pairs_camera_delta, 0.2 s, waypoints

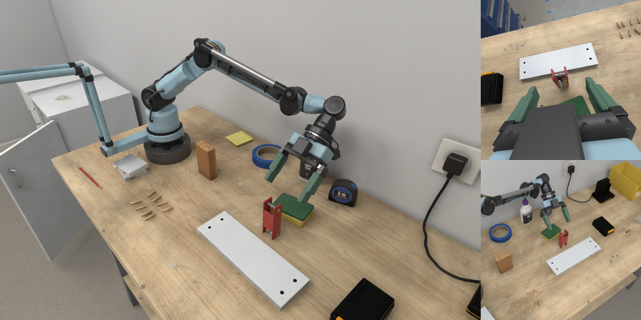R 107 63 729, -52 85 3, -65 -42 63, 94. Camera 596, -2 -82 -57

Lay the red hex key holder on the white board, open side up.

position x=-21 y=+62 z=+17 rotation rx=+0.8 ry=-0.2 rz=-0.5 grip=-28
